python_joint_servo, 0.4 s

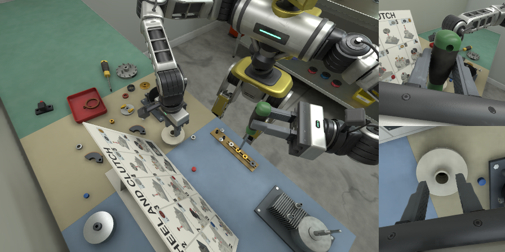R joints 102 23 -109 84 -77 77 68, 494 -92 61, 0 0 -100, -18 -98 0, 40. L joints 70 72 -63 115 -25 31 -66, 455 131 281, 34 -94 -6, -94 -34 0, 31. Torso joints 384. Base. Camera 742 151 594, -46 -32 -83, -63 77 5
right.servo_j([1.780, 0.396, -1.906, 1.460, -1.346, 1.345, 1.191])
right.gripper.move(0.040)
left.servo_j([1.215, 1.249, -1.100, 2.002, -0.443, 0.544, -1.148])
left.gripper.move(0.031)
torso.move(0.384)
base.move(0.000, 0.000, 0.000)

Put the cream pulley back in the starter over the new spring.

right.servo_j([1.735, 0.393, -1.926, 1.461, -1.384, 1.298, 1.201])
left.servo_j([1.214, 1.249, -1.100, 2.002, -0.442, 0.544, -1.149])
left.gripper.move(0.000)
